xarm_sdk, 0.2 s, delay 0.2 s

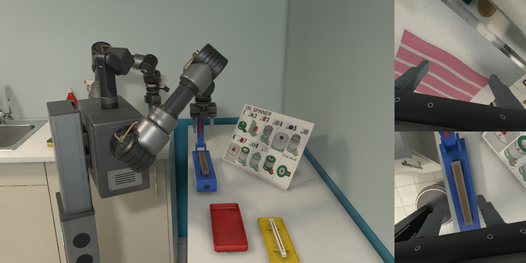R 458 77 1077, 7 20 -98, 94 -34 0, 61. L 375 510 1035, 0 0 -100, 0 -100 0, 110. Camera -207 -1361 1618, 38 86 -33, 91 -41 -2
right.set_servo_cartesian([457.9, 77.2, 1077.4, 179.8, -12.2, 70.2])
right.set_gripper_position(472)
left.set_servo_cartesian([375.3, 509.8, 1035.0, 180.0, 0.0, 0.0])
left.set_gripper_position(850)

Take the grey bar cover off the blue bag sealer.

right.set_servo_cartesian([457.4, 75.4, 1063.3, 180.0, -10.4, 70.3])
right.set_gripper_position(425)
left.set_servo_cartesian([375.3, 509.7, 1035.0, 180.0, 0.0, 0.1])
